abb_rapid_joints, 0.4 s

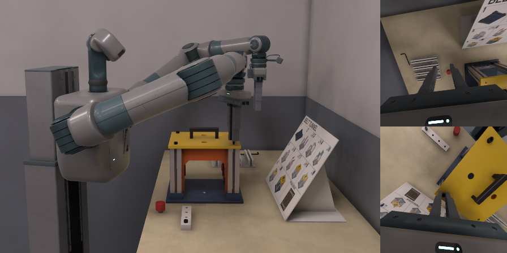R joints 114 8 -89 94 -67 93 -136, 517 70 230, 0 0 -100, -67 74 0, 12. L joints 141 55 -127 90 117 -97 40, 564 450 278, 0 0 -100, 21 -98 0, 42. Torso joints 553. Base. Camera 720 -1487 580, -22 96 -20, 97 22 0
T_ROB_R: MoveAbsJ [113.7,7.8,-88.8,93.6,-66.6,92.7,-135.6], vmax, fine, tool0;
T_ROB_R: g_MoveTo 12.2;
T_ROB_L: MoveAbsJ [141.2,55.2,-127.3,90.5,116.6,-97.1,39.8], vmax, fine, tool0;
T_ROB_L: g_MoveTo 41.8;
Set_torso [552.9];
Set_base [0.0,0.0,0.0];

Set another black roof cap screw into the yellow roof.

T_ROB_R: MoveAbsJ [113.3,7.9,-89.0,94.2,-67.0,92.3,-135.4], vmax, fine, tool0;
T_ROB_R: g_MoveTo 0.0;
